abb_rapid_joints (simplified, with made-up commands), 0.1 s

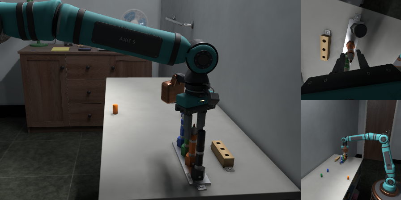R joints 14 12 91 0 77 -121, 753 -177 111, 0 0 -100, -96 -28 -1, 35. Camera 379 -904 478, 30 90 -32, 95 -30 3
MoveAbsJ [14.4,11.8,90.8,0.3,77.0,-120.7], v10, fine, tool0;
g_MoveTo 34.9;

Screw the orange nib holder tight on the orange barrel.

MoveAbsJ [14.5,11.9,90.7,0.4,77.3,-152.8], v10, fine, tool0;
